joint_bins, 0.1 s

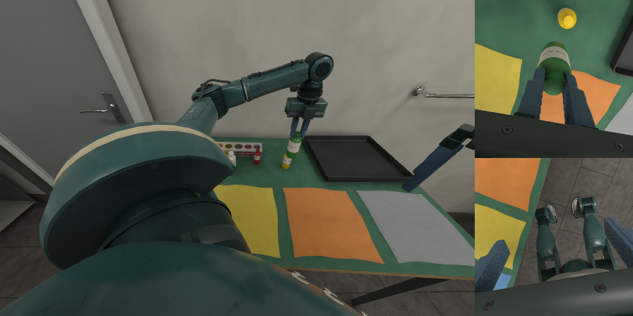R joints 118 13 -84 96 -61 98 -93, 352 15 349, 0 0 -100, 0 -100 0, 110. L joints 82 60 -67 87 85 -106 86, 491 382 215, 0 0 -100, 87 -49 0, 22. Torso joints 382. Base. Head 60 41. Camera 71 73 518, 37 65 -66, 87 -50 0

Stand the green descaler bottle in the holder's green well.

128 128 128 128 128 128 128 255 126 139 130 133 130 129 122 0 128 128 128 128 128 128
